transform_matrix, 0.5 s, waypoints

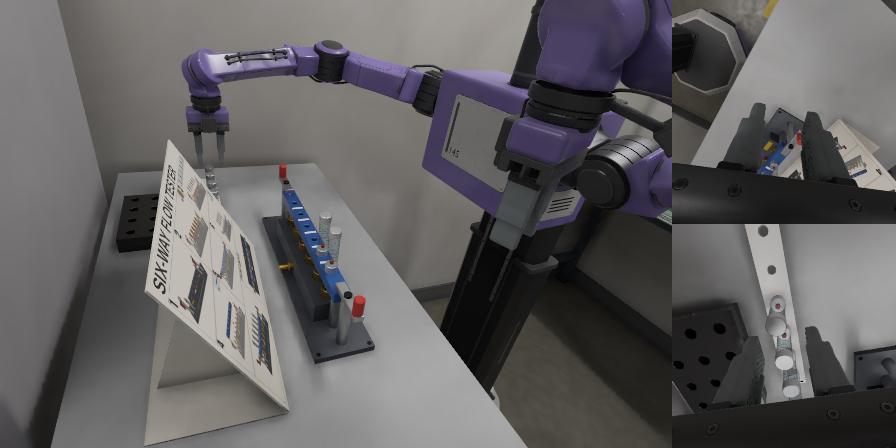R 621 -387 138, 0 1 -100, -100 9 0, 41. L 398 330 327, 0 0 -100, 95 31 0, 36. Base. Camera 749 561 534, -40 -75 -53, -90 42 10
right matrix: -0.087 -0.996 0.000 0.621 -0.996 0.087 0.007 -0.387 -0.007 0.001 -1.000 0.138; gripper: 0.041
left matrix: -0.308 0.951 -0.004 0.398 0.951 0.308 -0.001 0.330 0.001 -0.004 -1.000 0.327; gripper: 0.036
base: 0.000 0.000 0.000

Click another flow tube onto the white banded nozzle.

right matrix: -0.086 -0.996 -0.005 0.627 -0.996 0.086 -0.006 -0.397 0.006 0.004 -1.000 0.105
left matrix: -0.308 0.951 -0.004 0.398 0.951 0.308 -0.001 0.330 0.000 -0.004 -1.000 0.327
